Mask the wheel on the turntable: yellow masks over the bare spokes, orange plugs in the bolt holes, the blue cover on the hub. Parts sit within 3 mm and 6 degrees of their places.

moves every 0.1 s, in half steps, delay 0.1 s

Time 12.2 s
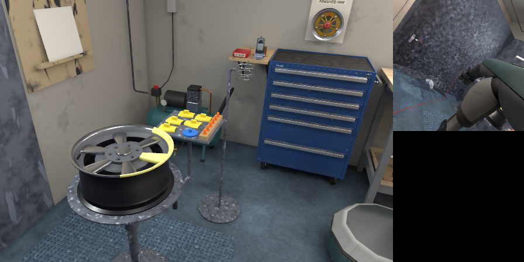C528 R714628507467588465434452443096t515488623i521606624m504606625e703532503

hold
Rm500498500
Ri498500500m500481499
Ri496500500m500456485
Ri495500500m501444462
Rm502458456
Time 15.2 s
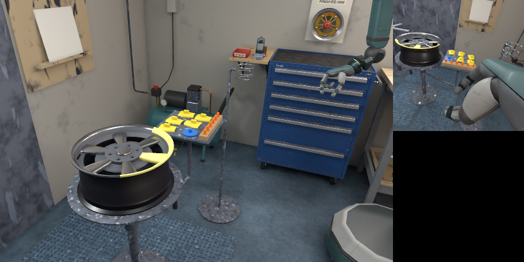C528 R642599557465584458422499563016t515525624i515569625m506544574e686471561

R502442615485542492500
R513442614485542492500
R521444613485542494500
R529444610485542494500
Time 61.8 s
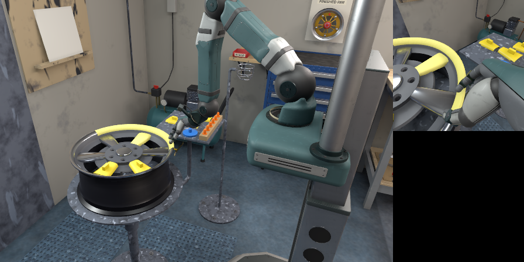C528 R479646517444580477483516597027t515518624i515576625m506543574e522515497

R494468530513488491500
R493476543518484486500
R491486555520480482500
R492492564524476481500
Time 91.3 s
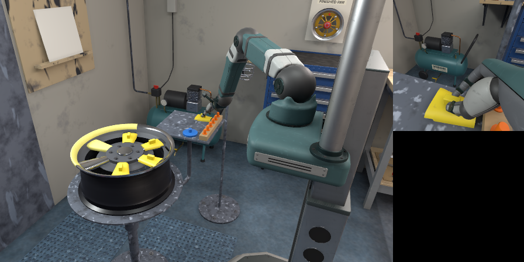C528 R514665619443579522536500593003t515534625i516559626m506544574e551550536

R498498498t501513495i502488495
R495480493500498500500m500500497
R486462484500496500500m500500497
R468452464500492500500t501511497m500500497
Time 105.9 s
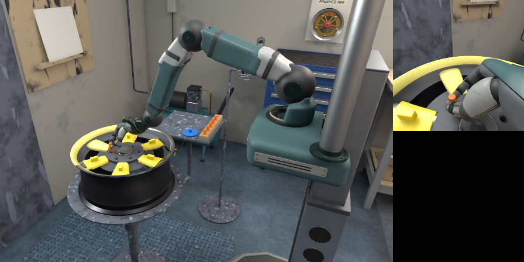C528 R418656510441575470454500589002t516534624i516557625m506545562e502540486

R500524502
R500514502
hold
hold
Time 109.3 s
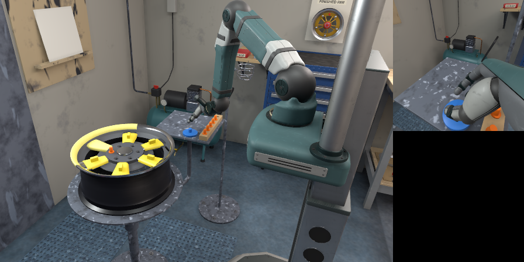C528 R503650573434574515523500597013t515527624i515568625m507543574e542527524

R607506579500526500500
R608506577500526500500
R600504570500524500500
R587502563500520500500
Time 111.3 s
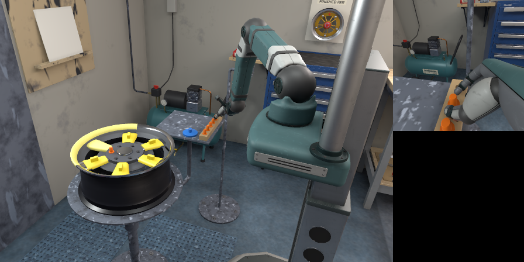C528 R530662605440574531546500589013t515527624i515568625m507543574e557542536

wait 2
Rt500504500i500495500
hold
Ri500494500
Rt500503500i501494500
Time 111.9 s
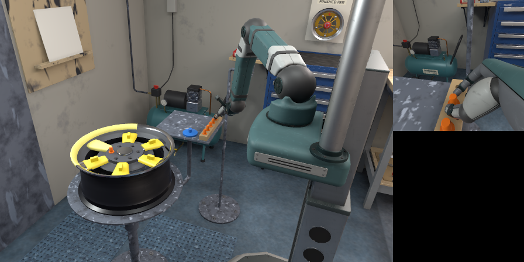C528 R530662605440574531546500589007t516531624i515562626m507543574e557542536

Rt500503500i501494500
Ri501494500
Rt500503501i500499500
Rt499502500i500496499
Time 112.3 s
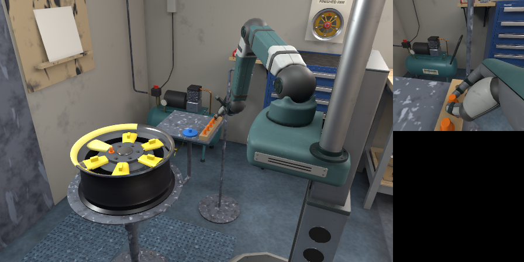C528 R530662605440574531546500589004t516532624i516559626m507543574e557542536

Rt500507498i501491497m500500498
Rt500511496i502486495m500500497
R500496500t501511496m500500497
R500478498t501513496i502485495m500500497
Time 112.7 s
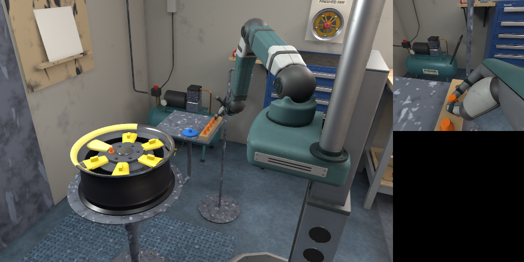C528 R530662605440574531546500589002t515533624i516557626m507543572e557542536

R498458496m500500497
R488438486500496500500m500500497
R469430470500494500500t502513496m500500497
R446436445500488500500
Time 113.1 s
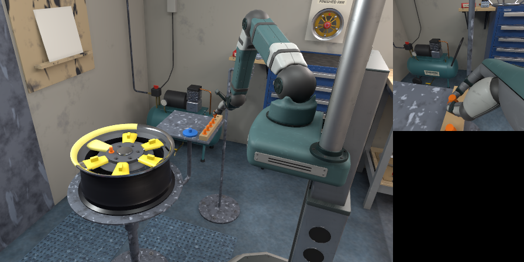C528 R528650602440574530544500590002t515533624i516557626m507544568e556531531

R426448425500482500500m500500497
R414462413500478500500
R408474408498476500500m500500497
R406484406498476500500
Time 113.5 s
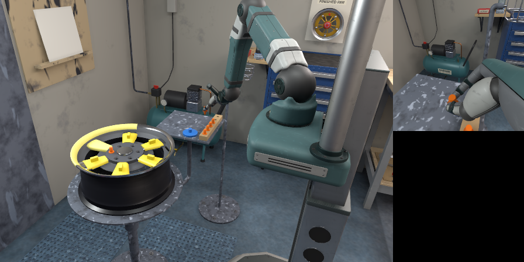C528 R511642585436574521531500595002t515533624i516557626m507544565e548521523

R406490406500474500500
R405496404500474500500m500501498
R405498404500474502500
R405502404500472502500
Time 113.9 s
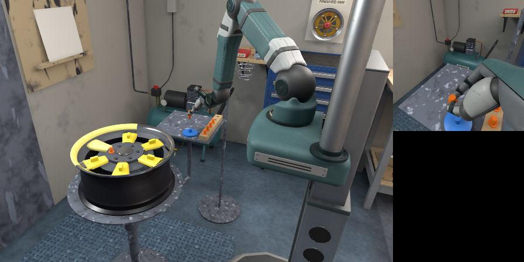C528 R492640565434574508513500599002t515533624i516557626m507545563e537518515

R405502404500472500500
R405506404498472500500
R405508404498472500500
R405510404500472500500
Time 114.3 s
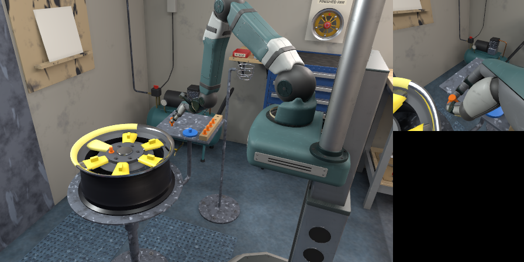C528 R470642542434575493490500599002t515533624i516557626m507545563e526518506

R407510404500472502500
R407512404500472502500
R407514402500472500500
R409516405500474500500
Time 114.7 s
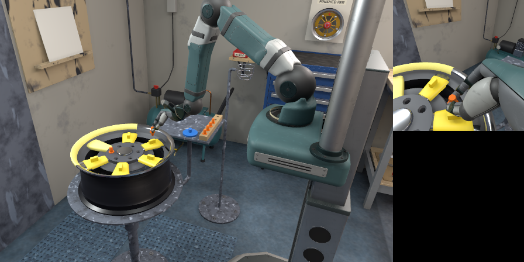C528 R451645522436575480470500595002t515533624i516557626m507545563e516522496

R412516409500476502500
R423516420500480502500
R434514432500482500500
R452512448498488500500
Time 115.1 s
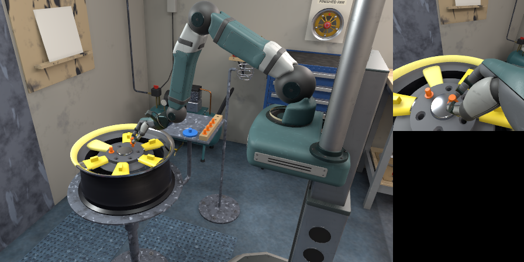C528 R438648507439574472458500591002t515533624i516557626m507545563e508527487

R466508464500492500500
R482504480500496500500
hold
hold
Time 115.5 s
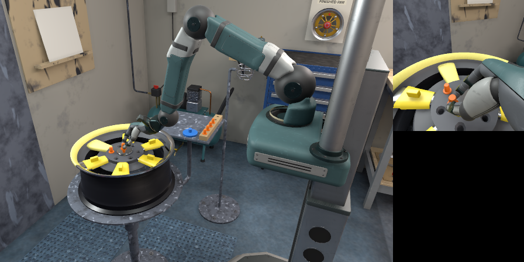C528 R433649502441574469454500589002t515533624i516557626m507545563e506528484

hold
R485504494498498502500
R469510486
R464518484498498502500
R469524486496498502500
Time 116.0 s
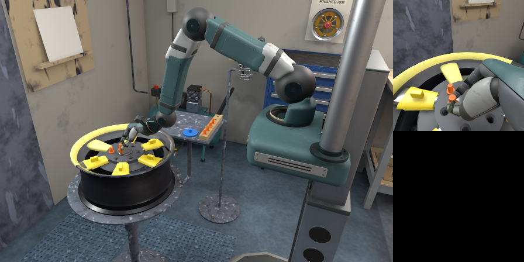C528 R428651500440573467453501588002t515533624i516557626m507545563e504532483

R481528492
R494528497500500502500
R500528500
R502524500t503514496i502487495
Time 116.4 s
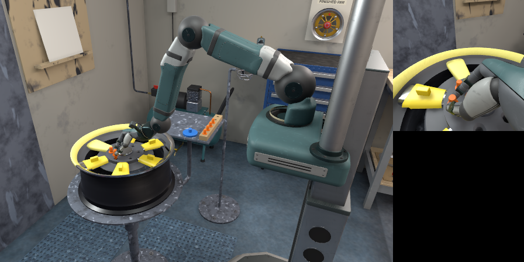C528 R425656499440572467453501588002t515533624i516557626m507545563e501538483

R500516500
R500504500
hold
hold
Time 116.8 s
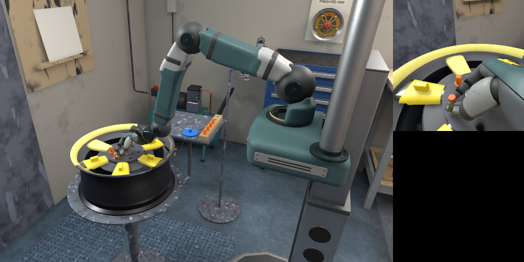C528 R425658499439572467453501588002t516533624i516557626m507545563e500539483

Rt501510497i501490497
Rt500503499i500497499
Rt500499500i500501500
Rt500497500i500503500
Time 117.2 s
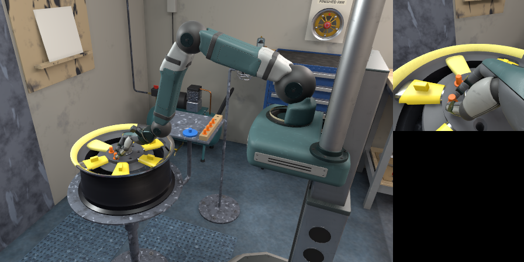C528 R426658499439572467453501588004t516532624i516558626m507545563e501539483

Rt500495500i499505500
Rt500491500i499511499m500499505
Rt499495500i499508499m500499504
Rt499499500m500499508
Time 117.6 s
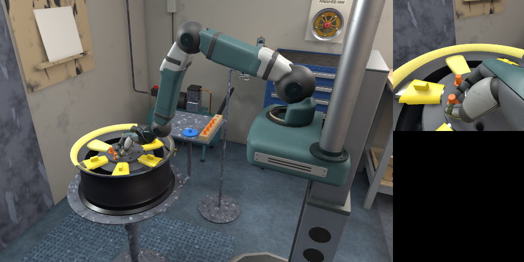C528 R426659499440572467453501588013t516526624i515565625m507544565e501539483

R500496502i500501500
R505482505
R517466510500502500500m499500502
R535458526500506500500m499500502
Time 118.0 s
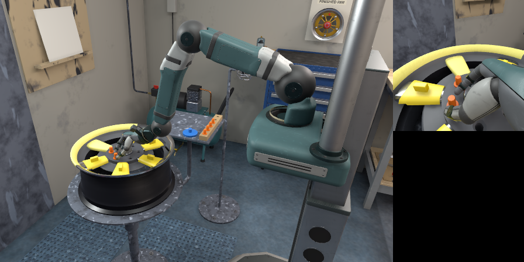C528 R426656500439572467453501588014t515526624i515568625m507543571e502536483

R557460543500512500500
R576468559500516500500m500500502
R588478571500518498500
R595486578500522498500
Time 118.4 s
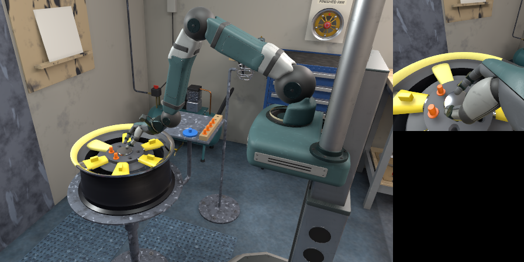C528 R442648512436573474463501593014t515526624i515568625m506543573e509527489

R599490580500524498500m500501501
R599494582502524498500
R597496582502524498500
R597498582500526498500
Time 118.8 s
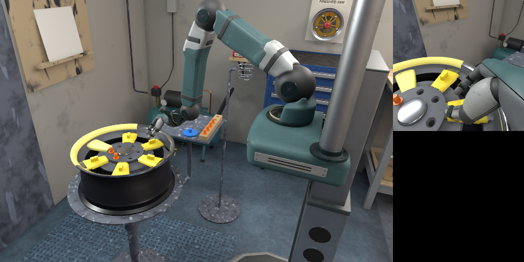C528 R460647527434573484478501597014t515526624i515568625m506544574e518523500

R599500582500526498500
R599504582502526498500
R599504582502528498500
R601504583500528500500
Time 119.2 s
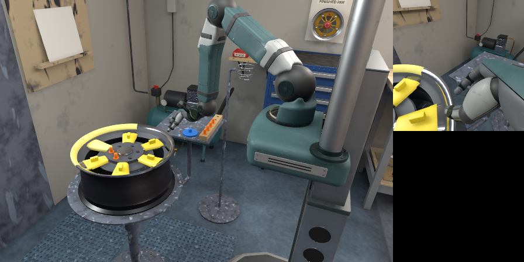C528 R480647544433574497496500600014t515527624i515568625m506544574e528522511

R599506582500528498500
R599508582500528498500
R599508582500528498500
R601508583500528498500
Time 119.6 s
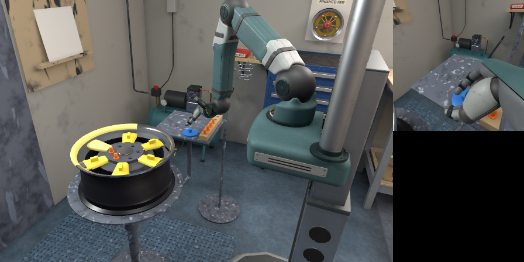C528 R500648561434574511517501599014t515527624i515568625m506544574e539523520

R601508583500526498500
R597508580500526498500
R594508576502524500500
R585508566502522500500
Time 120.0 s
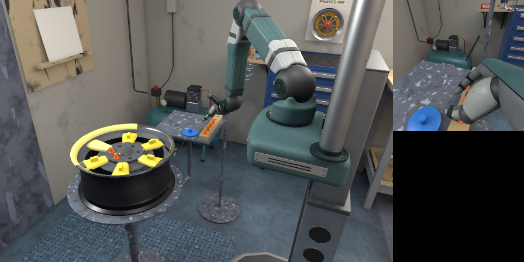C528 R520650578438575523535501594014t515527624i515568625m506544574e552526527

R572508557500518498500
R555506543500512498500
R539506529500508498500
R522502517
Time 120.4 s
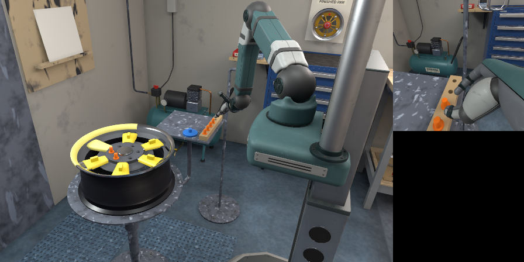C528 R534651589441575530545500589014t515527624i515568625m506544574e559528530

R509500507500502500500
hold
hold
R489514505500498500500
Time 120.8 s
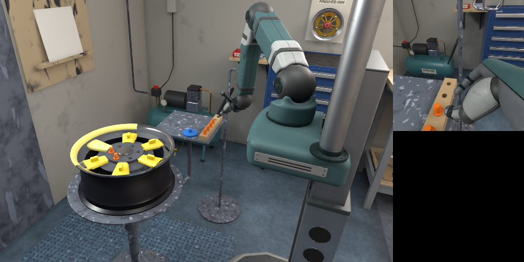C528 R535651591441575531547500588014t515527624i515568625m506544574e559528531

R476530511500496500500
R468538514500494500500
R468538514
R474534513500496500500
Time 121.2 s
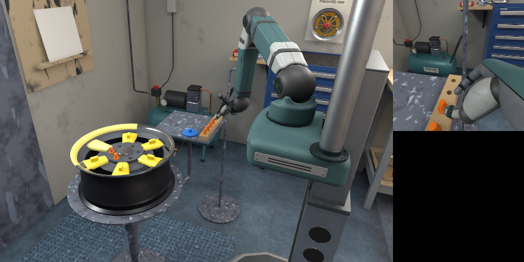C528 R530658593441575529544500590014t515527624i515568625m506544574e556535533

R479528510500496500500
R487516507
hold
hold
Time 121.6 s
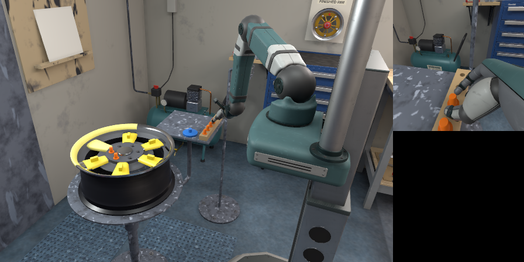C528 R527662595440575528542500591014t515527624i515568625m506544574e554539534

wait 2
Rt500505500i500496500
hold
Rt500505500i500495500
Rt500504500i500495500
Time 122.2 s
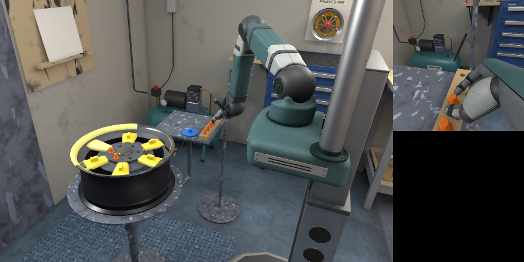C528 R527662595440575528542500591008t515531624i515564625m506544574e554539534

Rt500504500i500495500
Rt500504500i501495500
Rt500504500i501495500
Rt500503499i500497499
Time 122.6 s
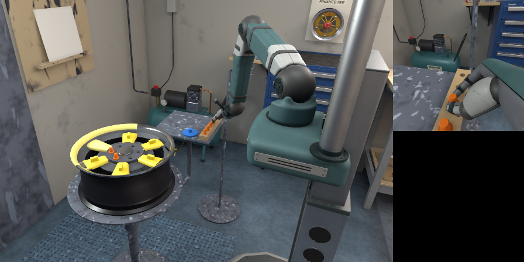C528 R527662595440575528542500591003t515534625i516560626m506544574e554539534

Rt501507497i501493497m500500498
Rt501512495i502488495m500500497
R500496500t501513496m500500497
R500478500m500500497
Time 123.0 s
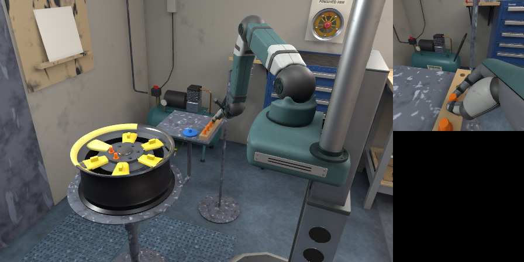C528 R527662595440575528542500591001t515535624i516559625m506544572e554539534

R496456498m500500497
R482438486500496500500m500500497
R459430471500490500500m500500497
R429436451500484500500
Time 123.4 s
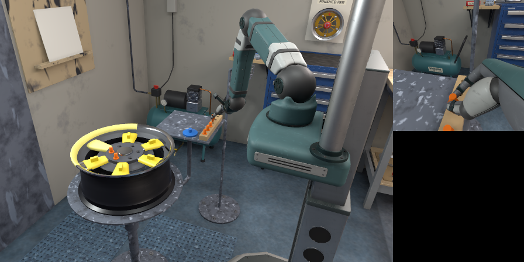C528 R524652593439575527540500591001t515535624i516559625m506544569e553528529

R407450435500478500500m500500497
R394464425500474500500
R390474424500474500500
R386482422500472500500m500500497
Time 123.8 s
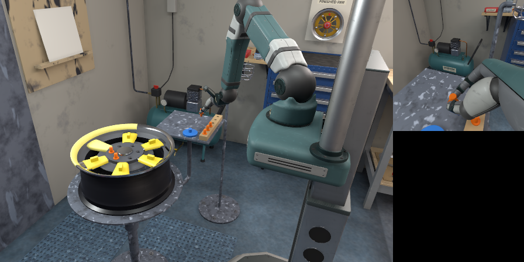C528 R505642579436575517525500597001t515535624i516559625m506544566e543520520

R387490420500472500500
R385492420500472502500
R385496420500472502500
R387500420500472500500
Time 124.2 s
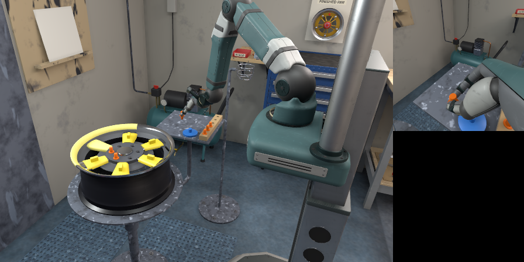C528 R482640563434575504505500600001t515535624i516559625m507544563e532519511

R387504420500472500500
R387508420498474500500
R387512420498474502500
R389518420500476502500
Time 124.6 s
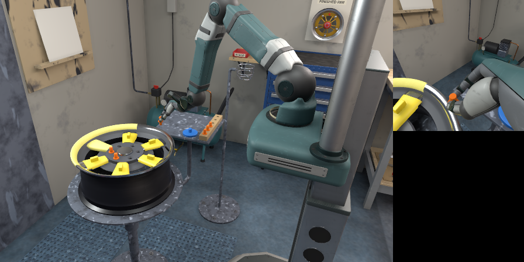C528 R459641546435575490486500599001t515535624i516559625m507544563e521522503

R394520425500476502500
R407524433500480500500
R422524442500484500500
R443520457500488500500
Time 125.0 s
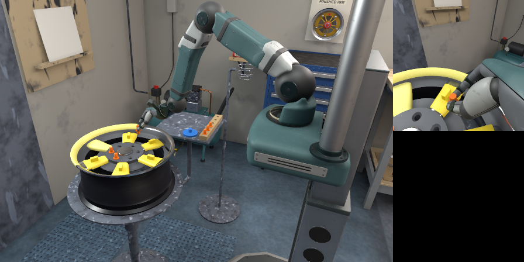C528 R436647529437575479469500595001t515535624i516559625m507544563e511529496

R459514471500492500500
R480508483
R493502495
hold
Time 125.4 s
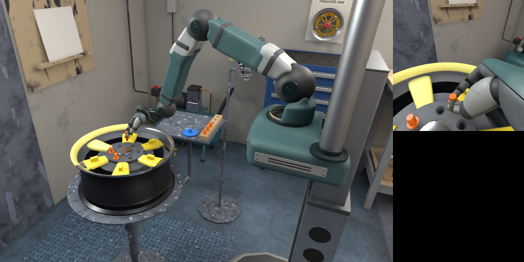C528 R431649525438575477465500594001t515535624i516559625m507544563e508532494

hold
R485504494500498502500
R469508488500496502500
R463516486500496500500
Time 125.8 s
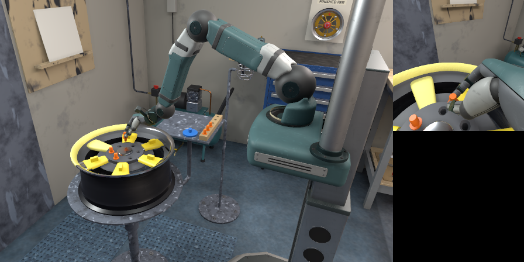C528 R427650524438575476464500593001t515535624i516559625m507544563e507534493

R467524488500496500500
R481528494t502512496m500501500
R494528497
R500526500
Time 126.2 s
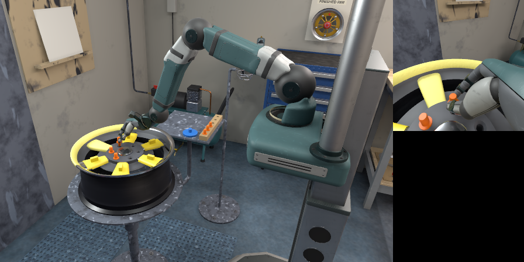C528 R423656522438574475462500593001t516535624i516559625m507545563e504540492

R500524500
R500516500
hold
hold
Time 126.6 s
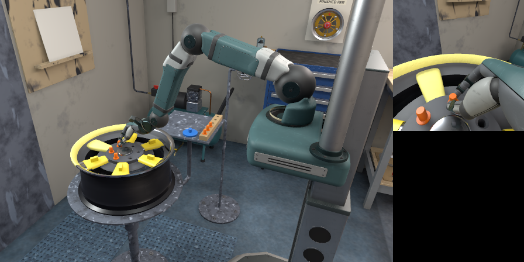C528 R423658522438574475462500593002t516536624i516559625m507545563e504543493

hold
Rt501506498i501494498
Rt500501500i500499500
Rt500498500i500502500
